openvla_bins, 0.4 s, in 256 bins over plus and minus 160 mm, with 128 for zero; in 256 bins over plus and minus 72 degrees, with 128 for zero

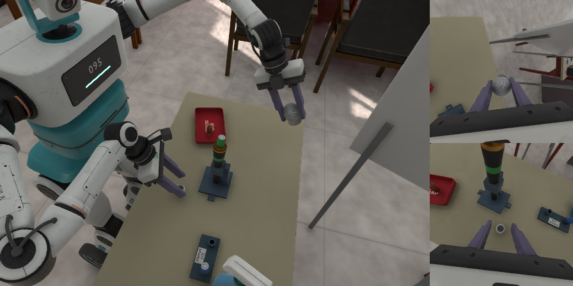R -103 122 858, 45 54 71, 8 76 -64, 56. L 235 -84 866, 41 73 55, 84 -7 -53, 47. Base. Camera 803, 5 -64 -76

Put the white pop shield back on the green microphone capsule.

127 143 145 128 128 128 70 128 128 128 128 128 128 75 128 128 128
